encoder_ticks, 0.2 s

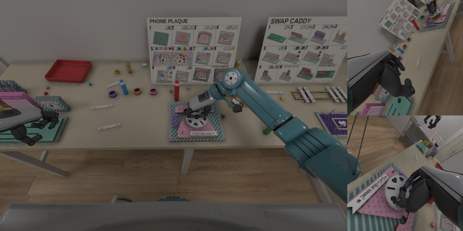R joints 44 21 -43 76 73 -76 -66, 476 -94 835, 1 1 -100, -8 100 1, 5, tips 21 32 107, 19 60 108, 6 45 63. L joints 50 104 -73 127 85 -25 -6, 342 389 953, 0 0 -100, -87 50 0, 17, tips 17 -24 106, 17 -70 108, 6 -44 74. Torso joints 346. Base. Head 0 57. Camera 125 0 1388, 54 0 -84, 0 -100 0
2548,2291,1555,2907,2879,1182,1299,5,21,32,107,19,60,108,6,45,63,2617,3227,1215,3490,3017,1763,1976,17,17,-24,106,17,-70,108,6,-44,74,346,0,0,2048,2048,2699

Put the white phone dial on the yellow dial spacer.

2561,2285,1546,2890,2892,1167,1230,0,20,46,100,21,44,98,6,45,62,2617,3228,1215,3490,3017,1763,1975,17,17,-25,106,16,-70,108,6,-44,74,346,0,0,2048,2048,2699
